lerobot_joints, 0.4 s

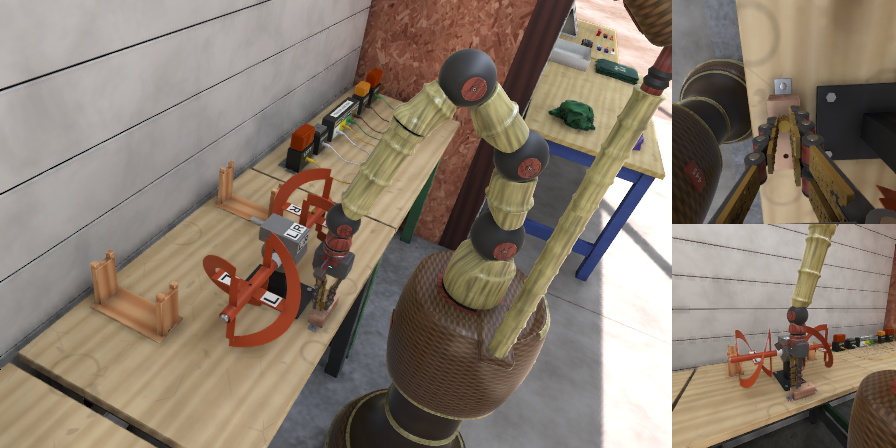R joints -14 9 31 122 -1 19 117, 404 93 73, 0 0 -100, 98 -22 0, 12. Torso joints 242. Base. Camera 365 1053 1059, 5 -80 -60, -96 -20 19
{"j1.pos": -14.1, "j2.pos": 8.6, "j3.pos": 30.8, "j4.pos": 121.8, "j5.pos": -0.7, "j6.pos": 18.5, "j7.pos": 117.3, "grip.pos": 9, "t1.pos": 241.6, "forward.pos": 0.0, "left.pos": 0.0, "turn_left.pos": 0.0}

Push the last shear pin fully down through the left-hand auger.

{"j1.pos": -14.1, "j2.pos": 7.6, "j3.pos": 30.2, "j4.pos": 122.2, "j5.pos": -0.7, "j6.pos": 19.9, "j7.pos": 117.2, "grip.pos": 0, "t1.pos": 241.6, "forward.pos": 0.1, "left.pos": 0.0, "turn_left.pos": 0.0}
